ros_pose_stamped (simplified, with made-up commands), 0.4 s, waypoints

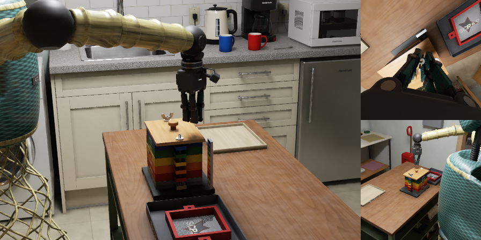R 751 -168 248, 1 0 -100, -50 -86 0, 12. Base. Camera 900 -1758 771, -11 94 -32, 99 11 -2
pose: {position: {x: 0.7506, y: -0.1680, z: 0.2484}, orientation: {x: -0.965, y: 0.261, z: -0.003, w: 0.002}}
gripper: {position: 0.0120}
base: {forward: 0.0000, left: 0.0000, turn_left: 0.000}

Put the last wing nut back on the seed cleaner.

pose: {position: {x: 0.7155, y: -0.2069, z: 0.2482}, orientation: {x: -0.984, y: 0.175, z: 0.005, w: -0.002}}
gripper: {position: 0.0000}
